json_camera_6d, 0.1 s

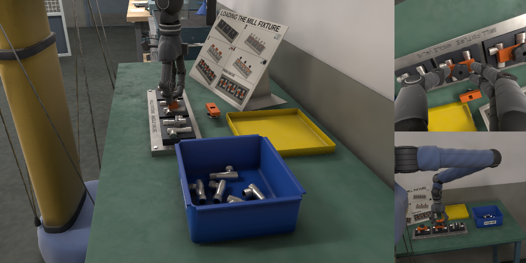R -76 -117 990, -1 88 48, 21 -46 86, 43, tips 0 -33 177, 15 32 178, -15 32 178. Base. Camera 456, 0 -88 -47
{"arm": {"position": [-0.076, -0.117, 0.990], "rotation": [-0.977, -0.109, 0.183, 0.213, -0.465, 0.859], "gripper": 0.043, "thumb": [0.000, -0.033, 0.177], "index": [0.015, 0.032, 0.178], "middle": [-0.015, 0.032, 0.178]}, "base": [0.000, 0.000, 0.000]}

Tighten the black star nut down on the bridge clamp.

{"arm": {"position": [-0.076, -0.117, 0.989], "rotation": [-0.977, 0.092, -0.191, -0.212, -0.468, 0.858], "gripper": 0.043, "thumb": [0.000, -0.033, 0.177], "index": [0.015, 0.032, 0.178], "middle": [-0.015, 0.032, 0.178]}, "base": [0.000, 0.000, 0.000]}
